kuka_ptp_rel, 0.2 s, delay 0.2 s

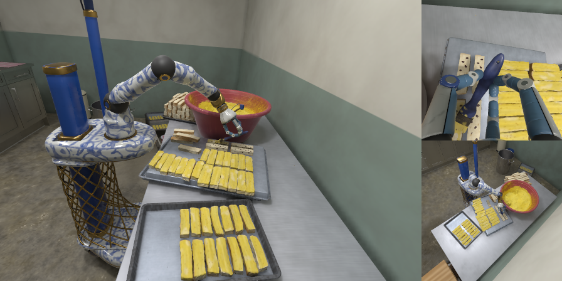R joints 32 52 59 100 80 -55 20, 680 7 1003, 60 -27 -76, -54 -83 -13, 16, tips 0 -26 147, 7 8 142, -7 9 141. Torso joints 584. Base. Camera 455 -985 1489, 7 88 -47, 100 -4 7

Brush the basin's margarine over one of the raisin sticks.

PTP_REL {A1 -0.73, A2 1.18, A3 -0.25, A4 -2.58, A5 0.11, A6 0.45, A7 -2.31}
GRIP(0.6)
